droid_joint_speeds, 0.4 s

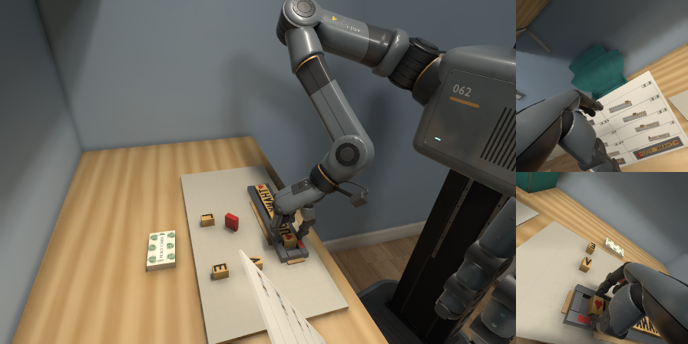R joints 99 62 -122 138 42 -76 137, 471 -139 45, 0 0 -100, 88 -48 0, 16, tips 16 24 124, 25 68 125, 6 45 64, -13 42 57. L joints 60 71 -27 122 71 -97 55, 558 210 340, 0 0 -100, -100 0 0, 96, tips 17 13 122, 29 -106 123, 6 -107 125, -18 -107 121. Torso joints 595. Base. Camera 794 233 509, -45 -72 -53, -86 51 4

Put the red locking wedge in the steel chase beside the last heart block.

[0.00, 0.00, 0.00, 0.00, 0.00, 0.00, 0.00, 0.77, 0.000, -0.009, 0.000, 0.000, 0.010, 0.000, 0.000, -0.001, 0.008, 0.000, -0.001, 0.008, 0.00, 0.00, 0.00, 0.00, 0.00, 0.00, 0.00, 0.00, 0.000, 0.000, 0.000, 0.000, 0.000, 0.000, 0.000, 0.000, 0.000, 0.000, 0.000, 0.000, 0.000, 0.000, 0.000, 0.000]
